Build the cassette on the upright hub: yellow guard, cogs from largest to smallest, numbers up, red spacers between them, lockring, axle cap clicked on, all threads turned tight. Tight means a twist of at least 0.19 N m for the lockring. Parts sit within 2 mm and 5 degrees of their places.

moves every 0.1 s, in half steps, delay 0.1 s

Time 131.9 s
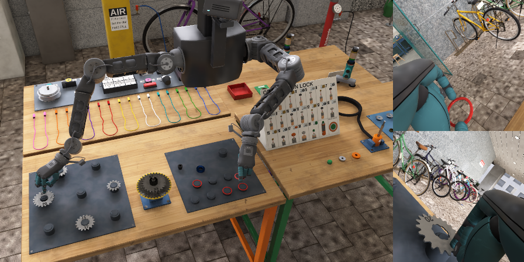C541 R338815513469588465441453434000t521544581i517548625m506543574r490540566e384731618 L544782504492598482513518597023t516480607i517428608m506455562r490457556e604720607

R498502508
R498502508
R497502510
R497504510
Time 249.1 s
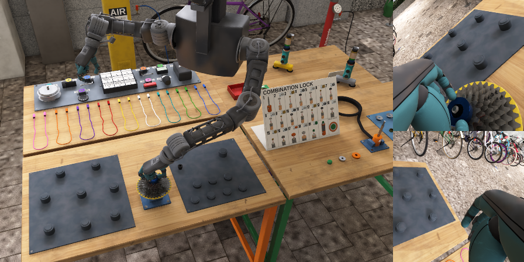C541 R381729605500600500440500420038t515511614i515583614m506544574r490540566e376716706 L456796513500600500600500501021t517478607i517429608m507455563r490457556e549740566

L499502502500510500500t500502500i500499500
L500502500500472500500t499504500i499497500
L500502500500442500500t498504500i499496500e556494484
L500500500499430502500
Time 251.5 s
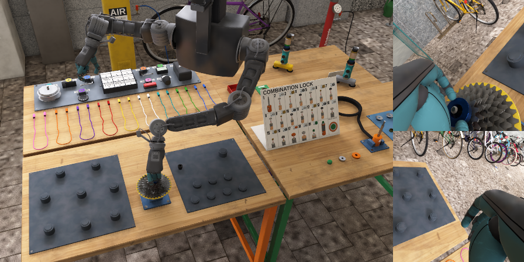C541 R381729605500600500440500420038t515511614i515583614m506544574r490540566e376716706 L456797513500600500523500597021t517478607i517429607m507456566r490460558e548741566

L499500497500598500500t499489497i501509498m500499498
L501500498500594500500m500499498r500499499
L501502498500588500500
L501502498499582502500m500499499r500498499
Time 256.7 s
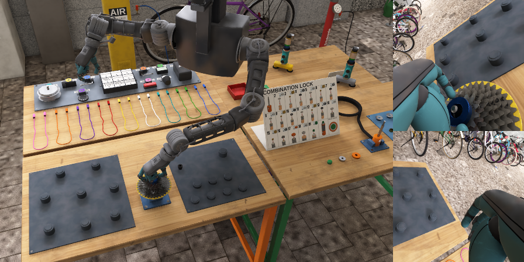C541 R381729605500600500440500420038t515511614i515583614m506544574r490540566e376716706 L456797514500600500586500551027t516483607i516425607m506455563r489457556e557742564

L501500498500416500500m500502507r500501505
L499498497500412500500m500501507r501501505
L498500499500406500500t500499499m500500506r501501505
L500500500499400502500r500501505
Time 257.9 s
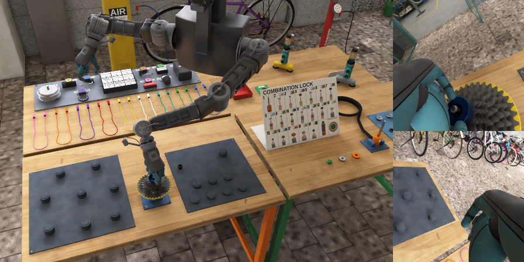C541 R381729605500600500440500420038t515511614i515583614m506544574r490540566e376716706 L456797513500600500450500586021t516479606i517429607m506457571r490460563e524737577

L501500498500568500500m500500497
L500500496501584498500i501509498m500500497r500499497
L499500497501596498500m500500497
L499500497500602500500m500500497r500499497e596502467
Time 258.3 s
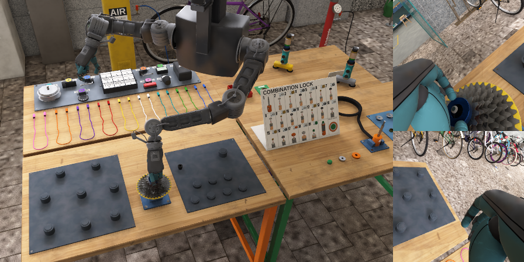C541 R381730605500600500440500420038t515511614i515583614m506544574r490540566e376716706 L456797513501600500503500600021t516479607i517429607m506457566r490459559e543740568

L498502499500604500500
L498502499500600500500m500499498r500499498
L498502499500594500500
L498502499499588502500
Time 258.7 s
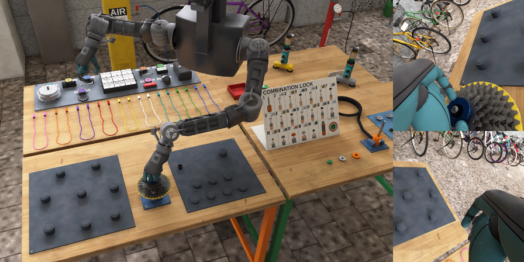C541 R382730605500600500440500420038t515511614i515583614m506544574r490540566e376716706 L456797513501600500567499574021t517479607i517429608m506456564r490458556e556740564

L498502499499582502500
L500502500500578500500
L499502502500576500500
L499502502500576500500e455496508
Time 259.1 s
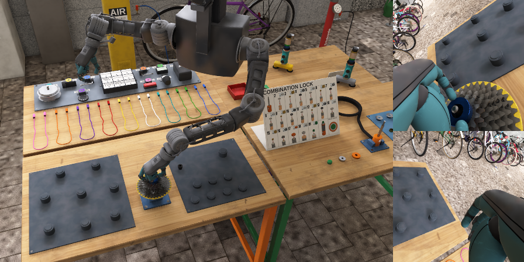C541 R381729605500600500440500420038t515511614i515583614m506544574r490540566e376716706 L456797513500600500596500527021t517478607i517429608m506456564r490458556e555741565

L499504502500570500500t499493498i501506498m500499499
L499502502500544500500t500498499i500502499m500500499
L499502502500512500500t500501500i500499500m500501500
L500502500500472500500t499504500i499497500m500501501
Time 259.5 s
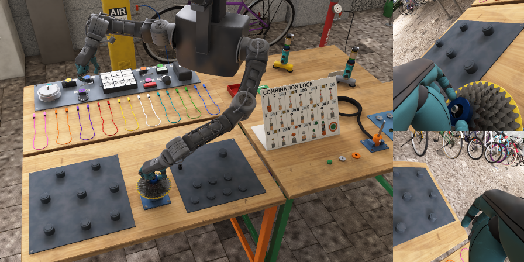C541 R381729604500600500440500420038t515511614i515583614m506544574r490540566e376716706 L456797513500600500600500495021t517479607i517429608m506456563r490458556e547740566

L500502500500442500500i499496500e556496484
L502502501500428500500t499503500
L500500500501424503500t500501500i500498500m500500503r500501502e534514495
L498498499501422503500m500500506r500501505e516536508
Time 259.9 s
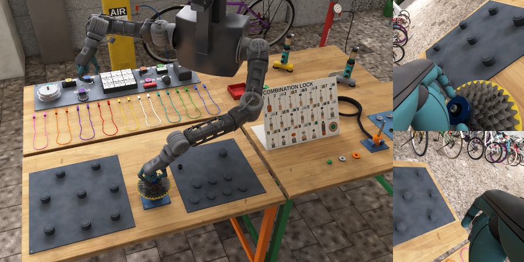C541 R381729604500600500440500420038t515511614i515583614m506544574r490540566e376716706 L456797513500600500591500541027t516483607i516425608m506456565r490458557e557740564

L499500502501418503500m500500506r500501505
L500498500500414500500m500500506r500501506
L499498497500410500500t500499500m500500504r500501505
L499498497500404500500m500500503
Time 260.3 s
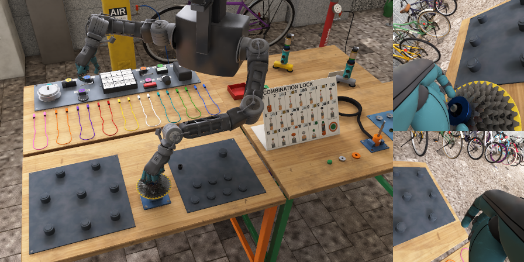C541 R382729605500600500440500420038t515511614i515583614m506544574r490540566e376716706 L456797513500600500552500585027t516482607i516424608m506456572r490460564e554744566

L501500498500400500500
L500500500500398500500m500500501e411492528
L500500500500402500500t501489500i501511500
L501500503501412498500t500498499i500502499e402462536
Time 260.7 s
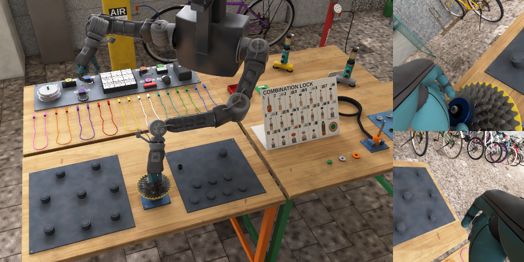C541 R381730605500600500440500420038t515511614i515583614m506544574r490540566e376716706 L456797513499600500484500599023t516480607i517427608m506456574r490460566e537744571

L502502501501422498500t500496498i500503498m500500498r500500498e398452543
L504500497498444499500t501494498i501505497m500500497r500500497
Lt501492498i501506498m500500497
L502500496500514500500t502490498i501508498m500500497r500500497
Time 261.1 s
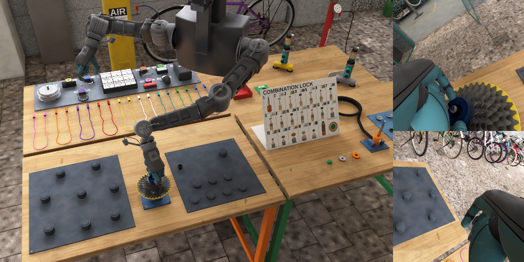C541 R381729605500600500440500420038t515511614i515583614m506544574r490540566e376716706 L456797513500600499447500585021t516478606i517429607m506456571r490460563e523737578

L501500498501550498500m500500497r500500497
L501500498501572498500m500500497
L499500497500588500500m500500497r500499497
L499500497500598500500i501508497m500500497
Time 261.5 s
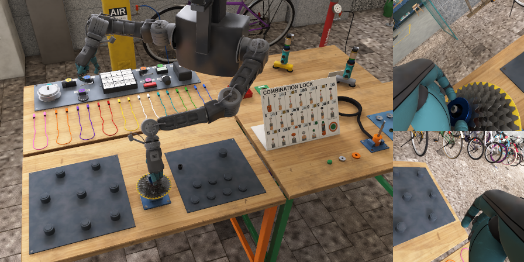C541 R381729605500600500440500420038t515511614i515583614m506544574r490540566e376716706 L456797513500600500489500599021t517478606i517429607m506456567r490459559e539740570

L499500497500602500500m500500497r500499497
L499500497500602500500e579500478
L498500499499598502500t500490497m500499498r500499498
L498500499499594502500
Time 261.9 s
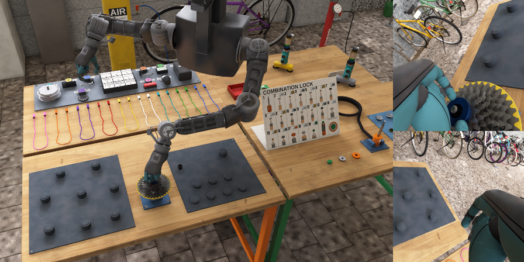C541 R382729605500600500440500420038t515511614i515583614m506544574r490540566e376716706 L456797513500600500556500583021t517478606i517429607m506456564r490458556e555741565

L498500499499588502500
L498500499498582499500
L498500499498578499500
L498502499499576502500
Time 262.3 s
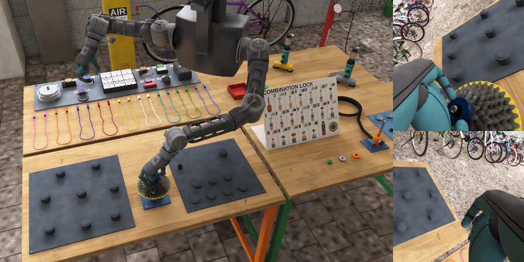C541 R381729605500600500440500420038t515511614i515583614m506544574r490540566e376716706 L456797514501600500593499537021t517478606i517429607m506455563r490458556e556741565

L500502500499576502500e453494507
L500502500500566500500t499494498i501505498
L499502502500540500500t500499500i500501500
L500502500500504500500t500502500i500498500
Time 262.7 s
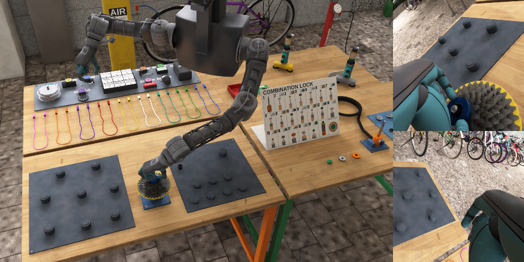C541 R381729605500600500440500420038t515511614i515583614m506544574r490540566e376716706 L456797513500600500600500495021t518478606i517429607m506455563r490458556e547740567

L500500500500464500500t499504500i499496500
L500500500499438502500
L499500502501428503500i500498500m500500501r500500501
L499500502501426503500m500501505r500501505e530516498
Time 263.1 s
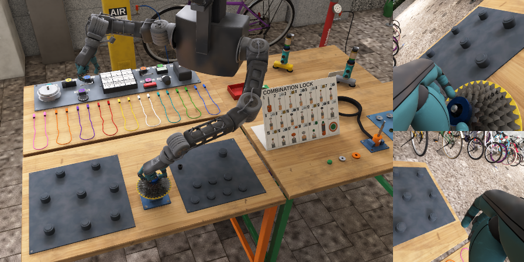C541 R382730605500600500440500420038t515511614i515583614m506544574r490540566e376716706 L456797514500600500595500531027t517482606i516425607m506455564r490458556e556741564

L498498499502422501500m500502507e511532508
L500500500502416501500m500501507r500501505
L499498497499414502500m500500505r500501505
L499498497499408502500m500499503r500501505
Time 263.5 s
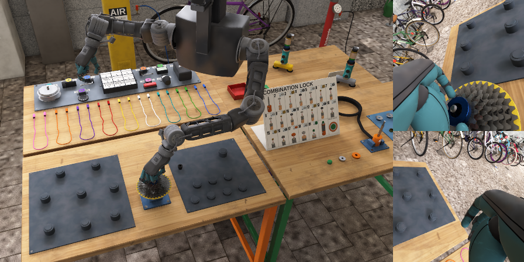C541 R381729605500600500440500420038t515511614i515583614m506544574r490540566e376716706 L456797513500600500563500578026t517482606i517425607m506457572r490459563e556745566

L500500500500402500500m500500502
L500502500500400500500e422494520
L500502500500398500500i500501500m500500501
L501500498501404498500t501489500i501511501
